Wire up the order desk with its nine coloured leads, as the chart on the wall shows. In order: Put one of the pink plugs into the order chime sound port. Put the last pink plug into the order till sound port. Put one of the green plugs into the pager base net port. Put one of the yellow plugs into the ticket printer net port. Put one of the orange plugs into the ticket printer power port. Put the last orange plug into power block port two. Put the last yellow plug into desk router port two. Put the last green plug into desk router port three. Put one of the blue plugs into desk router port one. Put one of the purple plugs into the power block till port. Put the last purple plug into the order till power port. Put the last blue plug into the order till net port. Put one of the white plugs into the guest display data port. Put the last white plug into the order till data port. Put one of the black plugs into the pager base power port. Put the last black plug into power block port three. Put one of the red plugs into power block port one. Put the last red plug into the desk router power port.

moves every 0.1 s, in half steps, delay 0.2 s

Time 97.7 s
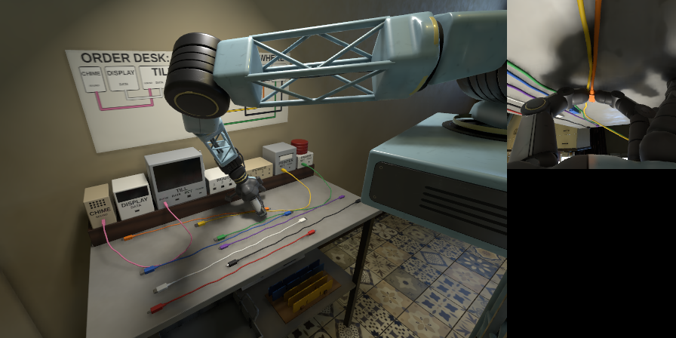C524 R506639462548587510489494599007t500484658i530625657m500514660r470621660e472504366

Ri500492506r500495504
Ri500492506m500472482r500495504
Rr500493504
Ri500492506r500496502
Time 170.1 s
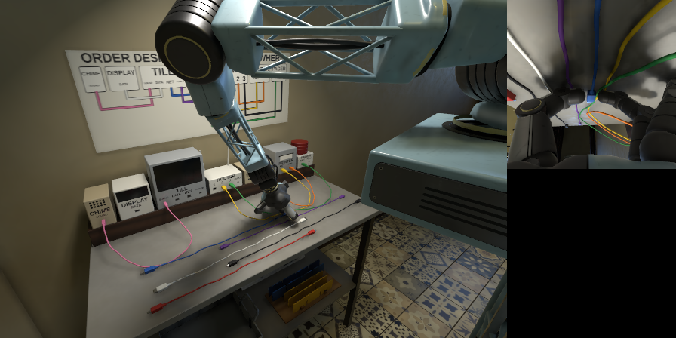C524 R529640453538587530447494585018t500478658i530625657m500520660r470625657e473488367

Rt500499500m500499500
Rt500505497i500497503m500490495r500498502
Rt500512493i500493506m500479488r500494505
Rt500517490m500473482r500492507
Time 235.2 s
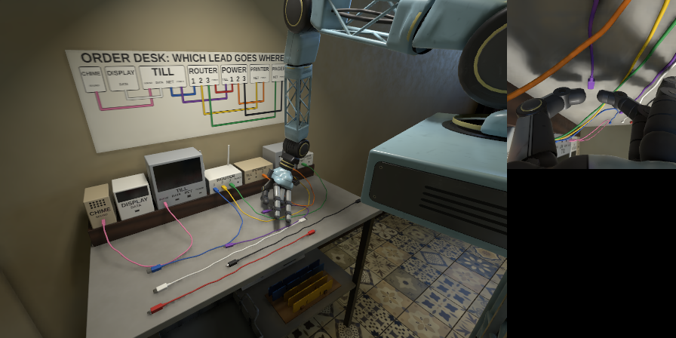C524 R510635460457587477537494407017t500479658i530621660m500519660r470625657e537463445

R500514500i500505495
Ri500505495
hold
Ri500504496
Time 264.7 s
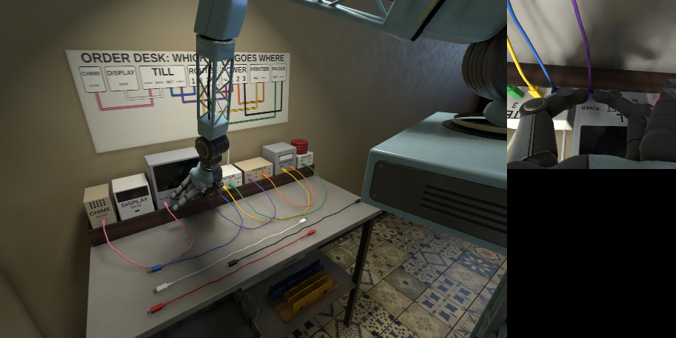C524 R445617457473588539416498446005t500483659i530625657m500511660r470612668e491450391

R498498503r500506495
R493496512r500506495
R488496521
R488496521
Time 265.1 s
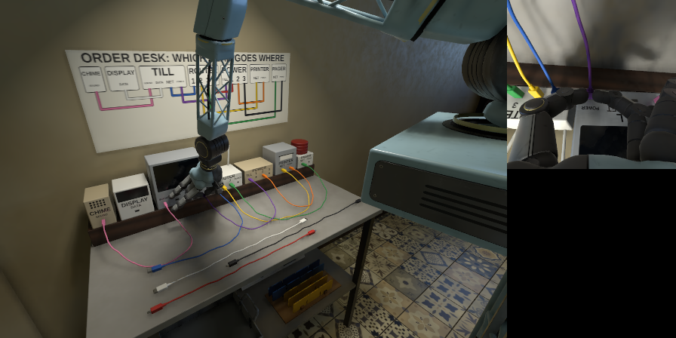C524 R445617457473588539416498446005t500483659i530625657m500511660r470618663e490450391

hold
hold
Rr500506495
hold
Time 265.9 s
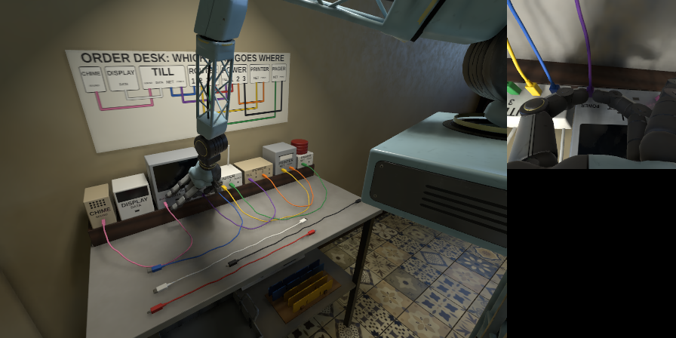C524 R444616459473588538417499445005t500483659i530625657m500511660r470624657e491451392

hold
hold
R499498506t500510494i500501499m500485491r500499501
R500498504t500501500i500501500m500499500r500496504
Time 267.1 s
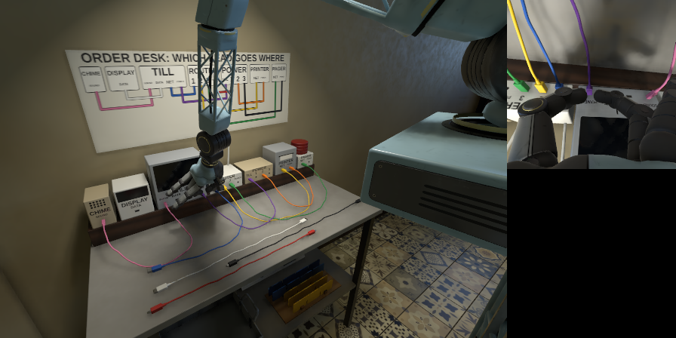C524 R447611452472588538418498443012t500480659i530625656m500515661r470626656e492445389

R488492433500464500500
R481498441500462500500
R480498447499462502500
R479500451497464501500
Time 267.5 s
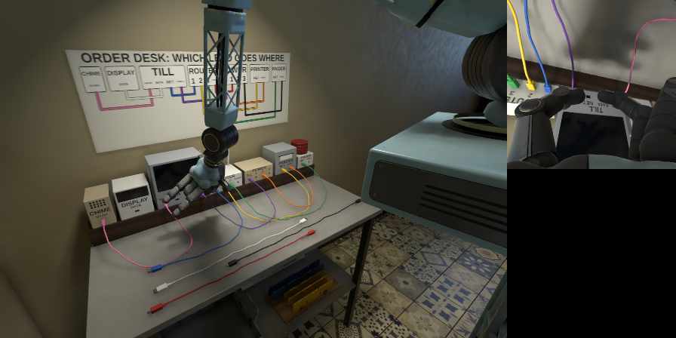C524 R447607437464588531433498426019t500477658i530624658m500520661r470625657e497436388

R479500456497464501500e530498547
R479500456497462501500
R480500459498462503500
R479502460496462502500
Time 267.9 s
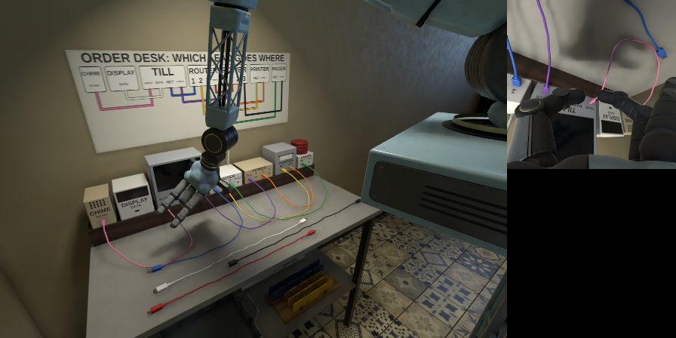C524 R443607426457588520455498411019t500478658i530624658m500520661r470625657e501435394

R477504459497464501500
R477504459497464501500
R476502457497462501500
R477502459496462502500
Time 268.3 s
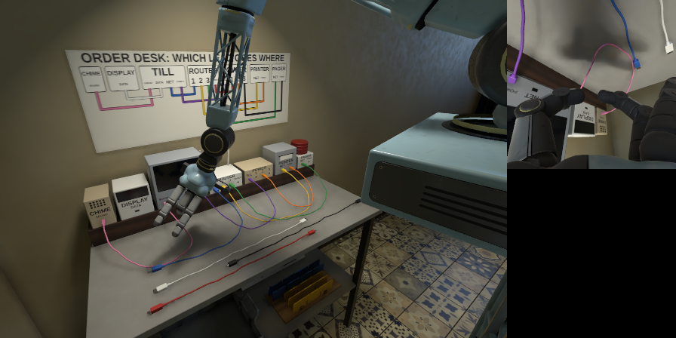C524 R438607417452588507480497402019t500478658i530624658m500520661r470625657e506436402

R476504461496464502500
R475508458497464501500
R473508455497462501500
R472512452497462501500
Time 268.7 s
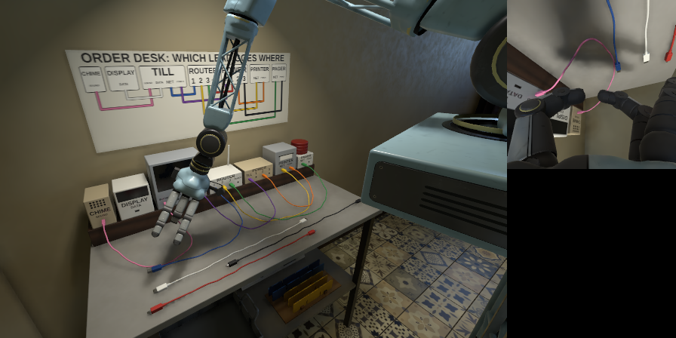C524 R433608408452587493507496400019t500478658i530624658m500520661r470625657e511441413

R472516449497464501500
R467524444497466501500
R467536444497472501500
R472548449497482501500
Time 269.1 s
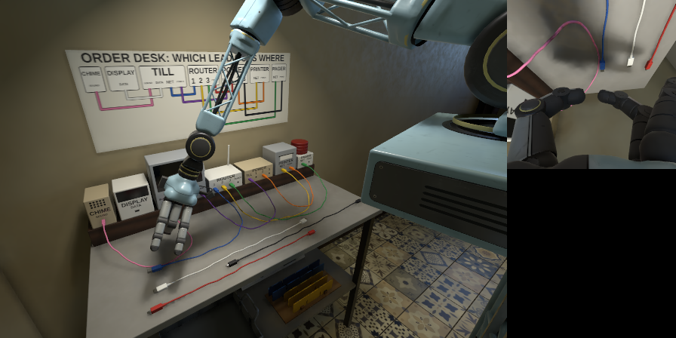C524 R427611397456587479534495406019t500478658i530624658m500520661r470625657e517451426

R483550465497492501500
R492542482
R498524496
R500506500
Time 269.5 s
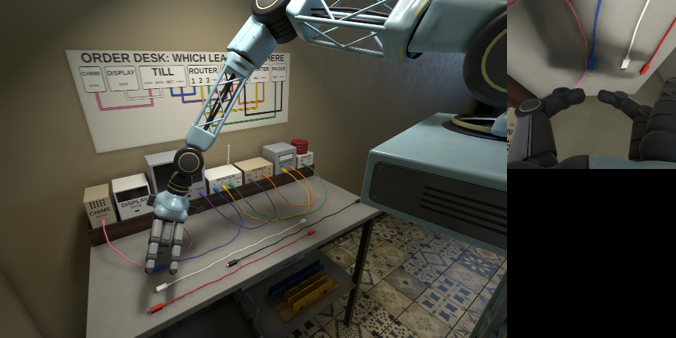C524 R422620388459587473545494411019t500478658i530624658m500520661r470625657e515467431

hold
hold
R501514498
R503530499
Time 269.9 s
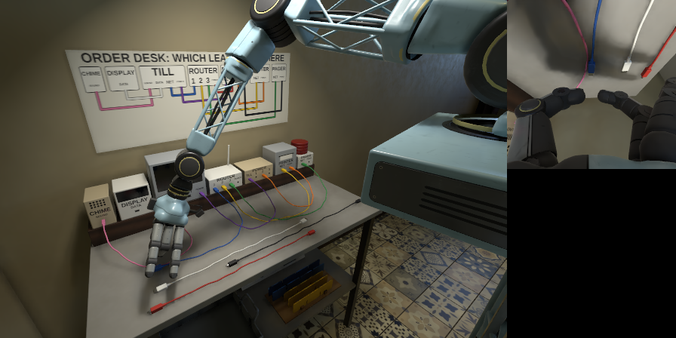C524 R421622387458587473545494411019t500478658i530624658m500520661r470625657e514469431

R504542498503498499500
R503544499
R501544498
R503544499
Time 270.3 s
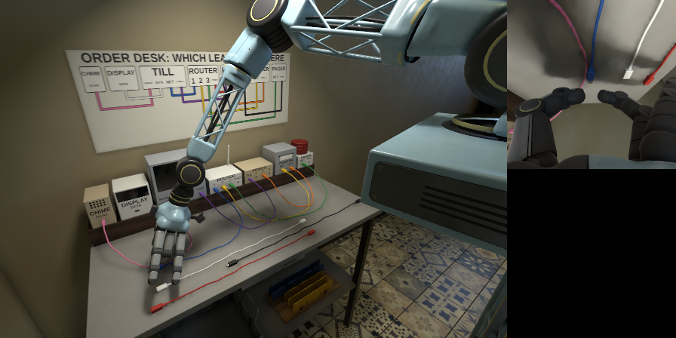C524 R422629387459587473546494411019t500478658i530624658m500520661r470625657e512472430

R502538501
R499530502
R500520500
R502512501
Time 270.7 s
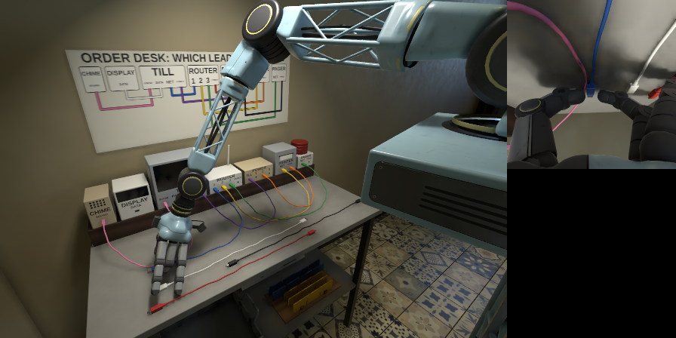C524 R422637387459587474546494411019t500478658i530624658m500520661r470625657e509479428

R502506501i500498501
Ri500498501
Ri500501499
R500504500i500497503
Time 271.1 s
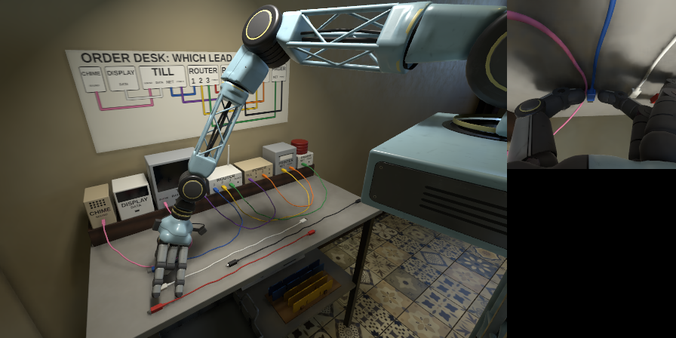C524 R422639387459587473545494411020t500477658i530623658m500520661r470625657e508482429

Ri500497502
Ri500499500
R499506502i500499500
R499506502i500498501
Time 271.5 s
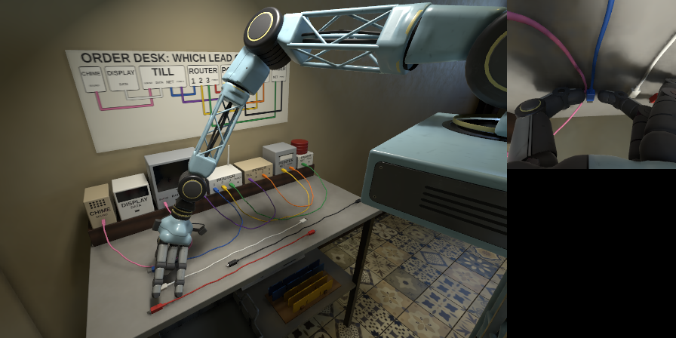C524 R422639387460587473545493411020t500477658i530622659m500520661r470625657e509483430

Ri500504495
Ri500505495
Ri500505494
Rt500501500i500503496m500497499
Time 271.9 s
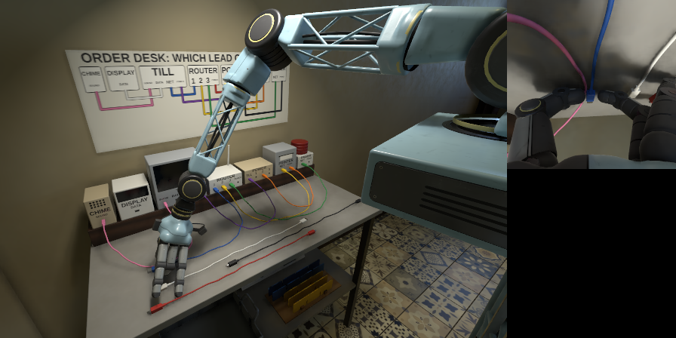C524 R422640387460587472545493411019t500478658i530622659m500520661r470625657e510484431

R501500503t500504500i500502498m500494499
R502498504504500505500i500501499
R502498504t500504500m500495500
Rt500504500m500501500
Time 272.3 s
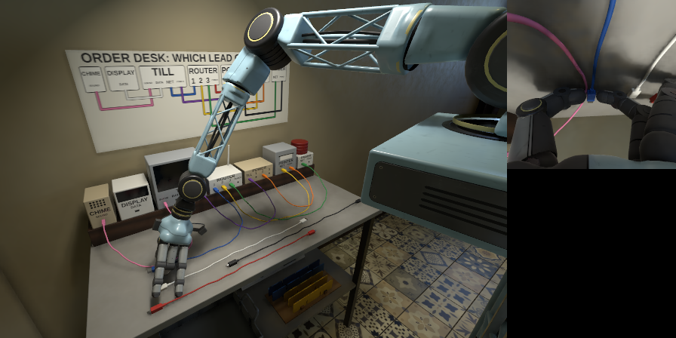C524 R422639387459587473545493411014t500479657i530623658m500517660r470625657e510483430

Rt500504500m500501500
Rt500500499m500499499
Rt500505496i500499501m500487494r500498502
Rt500511492i500496504m500477487r500494505
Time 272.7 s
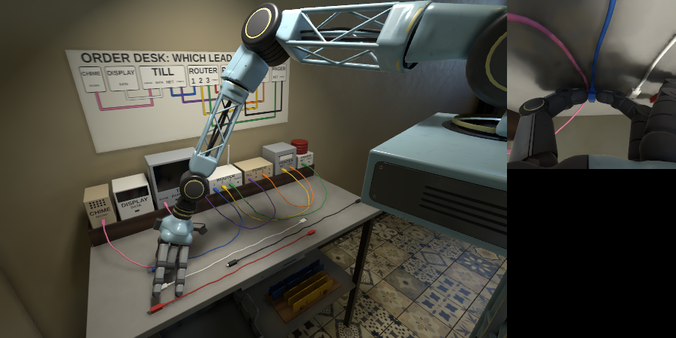C524 R422639387458587474545494411012t500482658i530623658m500517660r470625657e508481428

Rt500517489i500492507m500472482r500491508
Ri500490508r500492507
Rt500517490m500473482r500492506
Ri500490508r500492506
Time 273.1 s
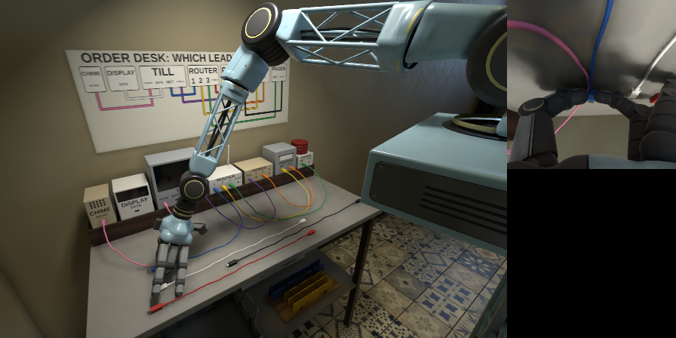C524 R422639387458587474545494411008t500483657i530623659m500514660r470618662e508481428

Rt500518490i500492506m500472481r500494504
Rr500498501
hold
hold
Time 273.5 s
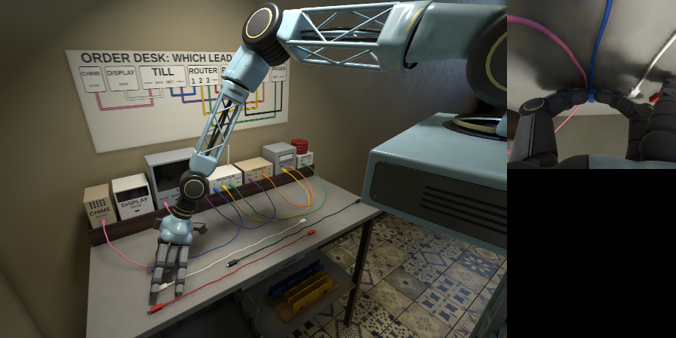C524 R423639387459587473545494411007t500483658i530621660m500514661r470607671e508481429

hold
hold
R500500500500500500500
hold
Rt500517489i500492506r500505497
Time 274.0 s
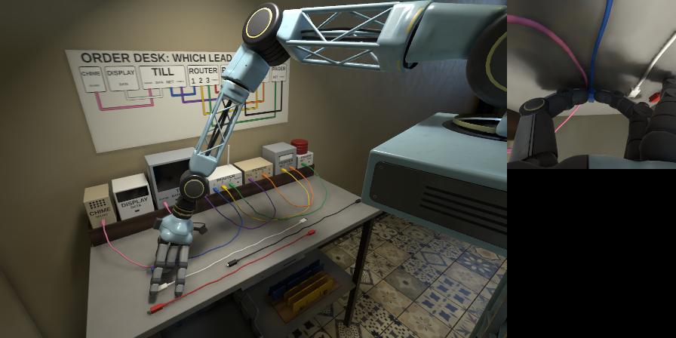C524 R423639387459587473545494411007t500483658i530621660m500514661r470603673e509481429

hold
R500500500500500500500
Ri500492506
hold
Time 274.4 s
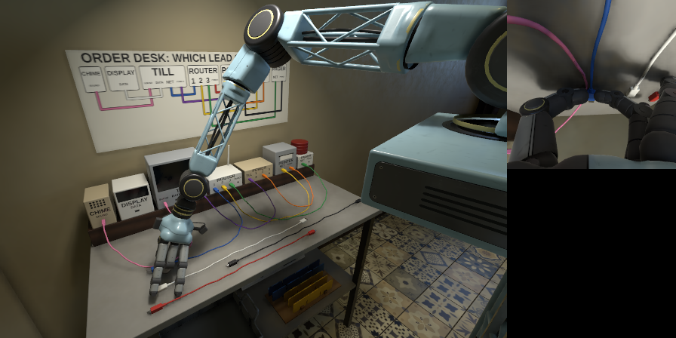C524 R423638387459587473545493411007t500483658i530618662m500514661r470606672e510482430

Ri500492506
hold
hold
Rt500515490i500494504m500474482
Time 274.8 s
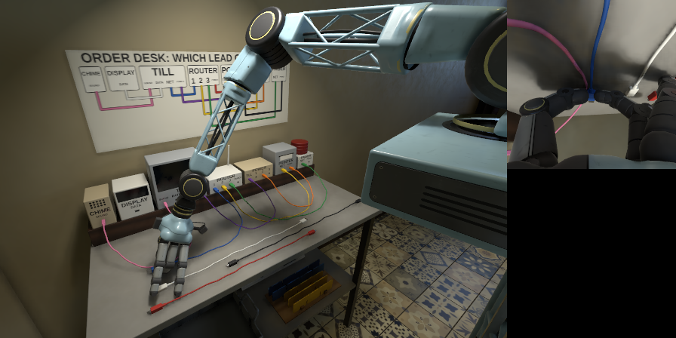C524 R423638387460587472545492411007t500483658i530616664m500514661r470608670e511483431

Rt500507496i500497502m500487493
Rt500499500i500501500m500499500
Rm500501500
Rt500499500
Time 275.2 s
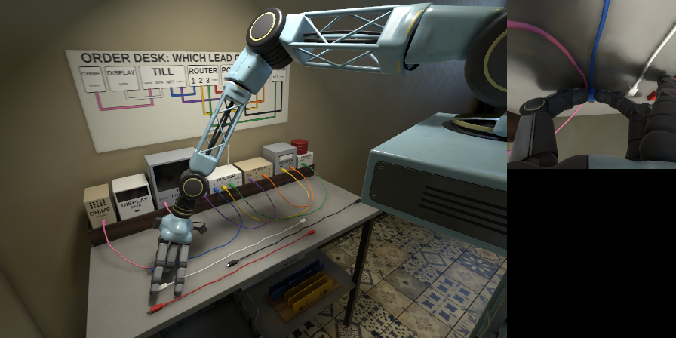C524 R423638387460587472545492411007t500483658i530616664m500514661r470608670e511483432

Rt500499500m500502500
Rt500498500m500502500
Ri500498502
hold
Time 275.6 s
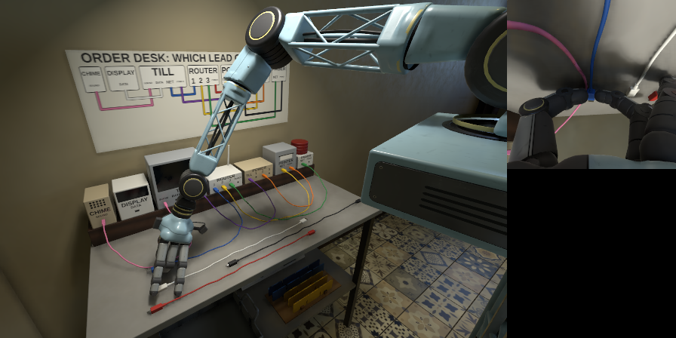C524 R423638387460587472545493411010t500482658i530617663m500515661r470608670e511483431

Ri500497502
Ri500497502
Ri500497502
hold
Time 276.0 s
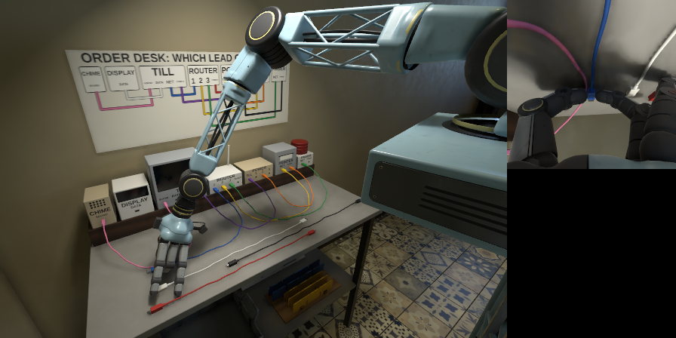C524 R423638387460587472545493411012t500481658i530617664m500517661r470608670e511483431

Rt500501500i500506495m500498499r500507495
R496506500503500502500t500504500i500507494m500494499r500517486
R488510498507500504500t500505500i500507494m500494499
R488506498507500504500t500505500m500494499
R494504499t500503499i500499501m500494497r500506495
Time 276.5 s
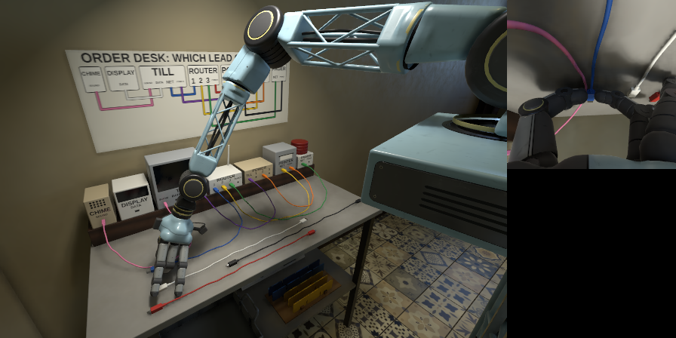C524 R422639387459587473545494411008t500482658i530622659m500514661r470616664e510482430

Rt500503498i500495504r500503497
Rm500493497r500501499
Ri500494505m500492496r500499501
Rt500504498i500493506r500495504
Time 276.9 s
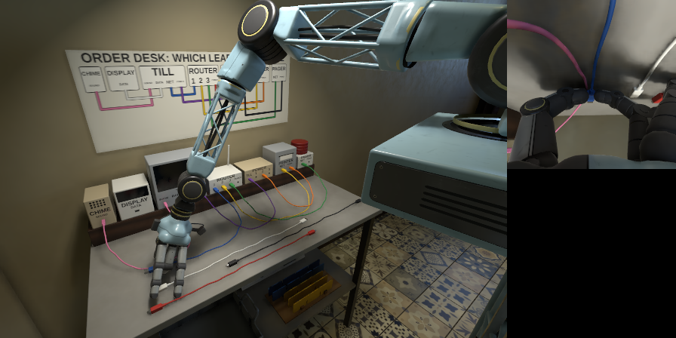C524 R421639387458587475545496411007t500483658i530625656m500514661r470622660e506480426

Rt500505497m500491495r500496503
hold
Rt500506497i500493506m500490495r500497502
R497504501502502504500m500489494r500496503
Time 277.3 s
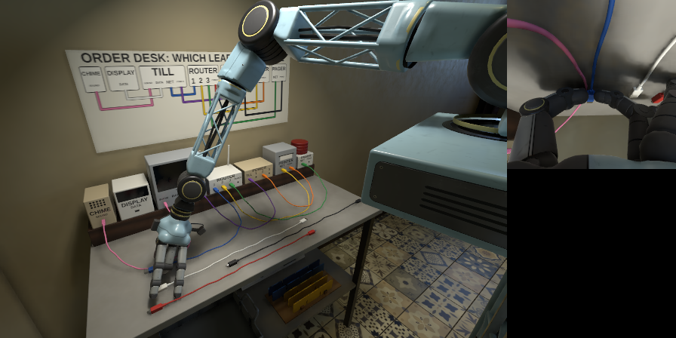C524 R421639387459587475545496411007t500483658i530624657m500514661r470617663e506480426

hold
Rt500507496m500487493r500496503
hold
Rt500508495m500486492r500497502
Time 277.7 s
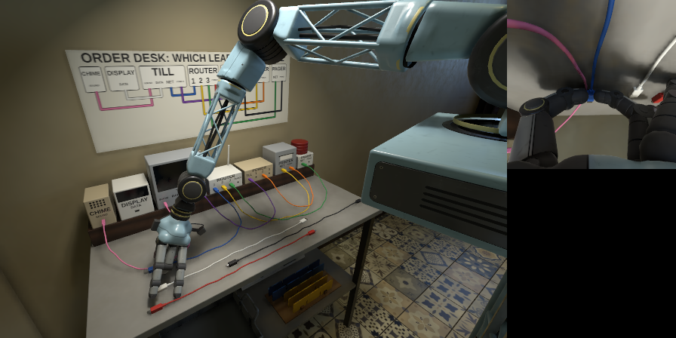C524 R421639387458587475545496411007t500483658i530625657m500513661r470614666e506480426

hold
Rt500509495m500485491r500497502
hold
Rt500510494m500483490r500497502
hold
Rt500511493m500482489r500497501
hold
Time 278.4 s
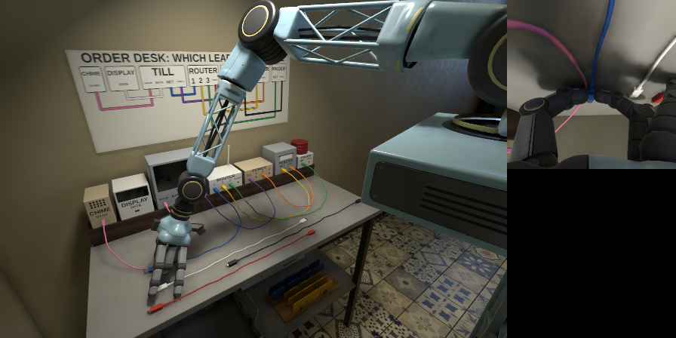C524 R421639387458587475545496411007t500483658i530624657m500513661r470609669e506480426

Rt500512493m500480488r500498501
hold
Rt500513492m500479487r500498502
hold
Rt500514492m500477486r500497502
hold
Rt500515491m500476485r500498501
Rm500475484r500497501
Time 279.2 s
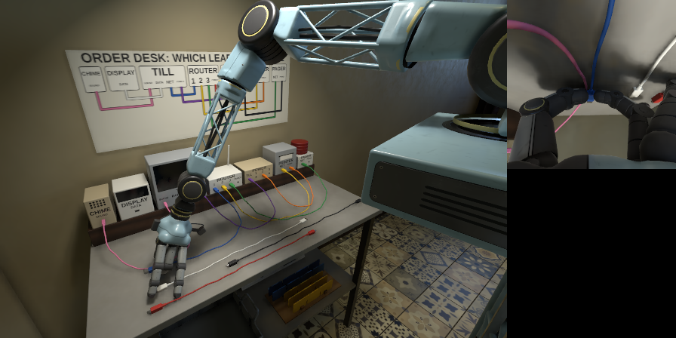C524 R421639387458587475545496411007t500483658i530624657m500513661r470604672e506480426

Rt500516490m500475483
Rt500517490m500474483r500497501
Rt500517489m500473482r500498501
R497506501
Rt500518488m500472480r500498501
hold
Rt500519488m500471479r500497501
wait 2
R500500500500500500500m500470479r500498501
hold
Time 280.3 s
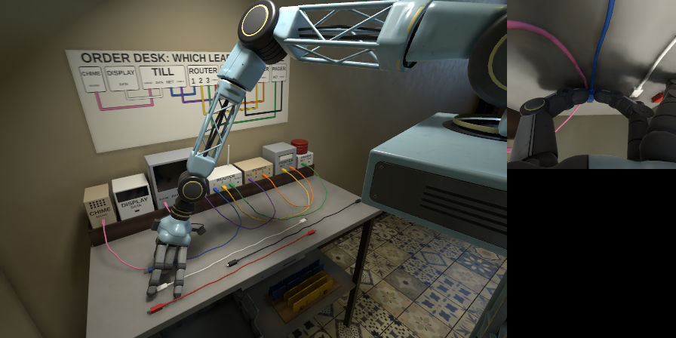C524 R421639387458587475545496411007t500483659i530624657m500514661r470596675e506480426

Ri500492506
hold
Ri500492506
hold
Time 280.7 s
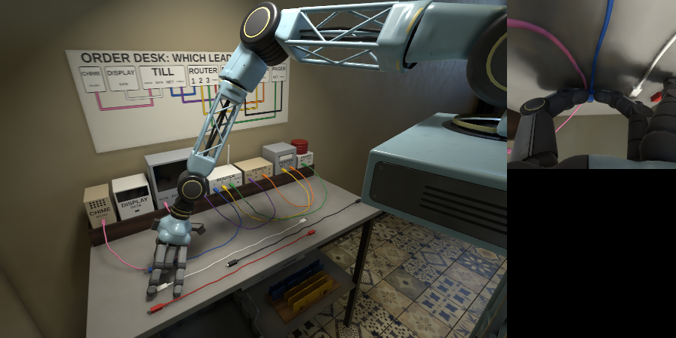C524 R421639387459587474545495411007t500483659i530621659m500513661r470595676e507481427

hold
hold
R500500500500500500500
hold
